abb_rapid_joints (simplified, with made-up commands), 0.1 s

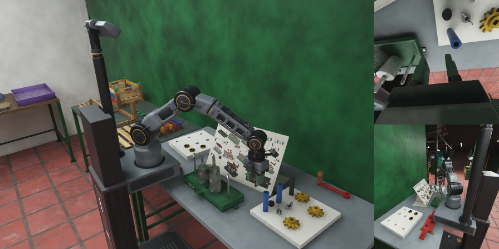R joints 57 46 77 0 58 -64, 357 -461 172, -1 1 -100, 12 -99 -1, 37. Torso joints 577. Base. Camera -403 -1252 918, 45 80 -40, 85 -51 -7
MoveAbsJ [57.1,45.8,77.4,-0.2,57.5,-63.9], v10, fine, tool0;
g_MoveTo 36.9;
Set_torso [577.2];
Set_base [0.0,0.0,0.0];

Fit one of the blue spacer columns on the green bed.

MoveAbsJ [57.8,53.5,65.6,0.1,61.0,-62.1], v500, fine, tool0;
